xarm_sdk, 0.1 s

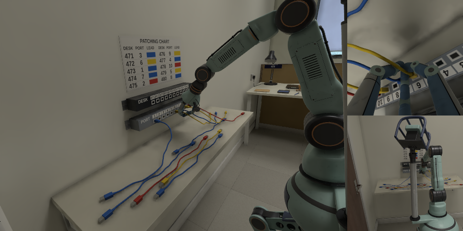R 536 9 115, 54 -3 -84, 78 40 49, 0, tips 0 -10 147, 5 1 142, -7 3 145. Base. Camera 43 728 413, 57 -75 -33, -80 -59 -6
arm.set_servo_cartesian([535.8, 9.4, 115.1, 149.9, 13.8, 109.1])
arm.set_gripper_position(0)
arm.move_thumb(0.0, -9.9, 147.0)
arm.move_index(4.8, 1.1, 142.0)
arm.move_middle(-6.6, 3.2, 145.0)
base.move(0.0, 0.0, 0.0)

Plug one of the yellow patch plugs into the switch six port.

arm.set_servo_cartesian([541.2, 8.5, 115.2, 149.7, 13.8, 109.3])
arm.set_gripper_position(22)
arm.move_thumb(0.0, -7.6, 147.1)
arm.move_index(-1.5, -1.2, 138.6)
arm.move_middle(-8.6, 16.2, 149.0)
base.move(0.1, 0.0, 0.0)
